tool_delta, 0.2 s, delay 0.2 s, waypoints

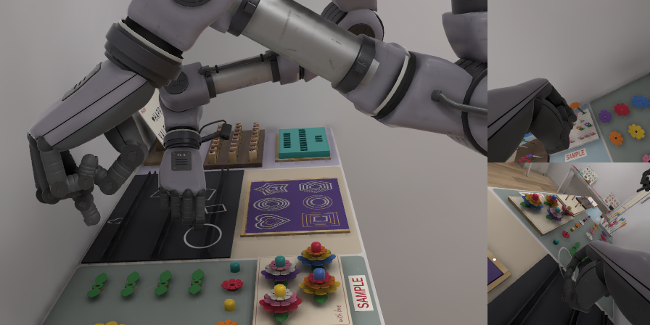R -120 464 1124, -10 100 1, 12 3 -99, 0, tips 15 39 108, 21 52 110, 5 44 67, -11 40 59, -27 38 55. L -148 217 575, 0 100 0, 99 0 12, 0, tips 21 -44 80, 20 -47 125, 5 -44 74, -11 -40 66, -27 -37 59. Base. Camera 500, -2 30 95, 100 7 0

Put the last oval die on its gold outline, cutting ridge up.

R537454482504547539501t501503499i500496498m500501497r500501499l500501498 L500500500t500500500i500500501m500500500r500500500l500500500 B500500500
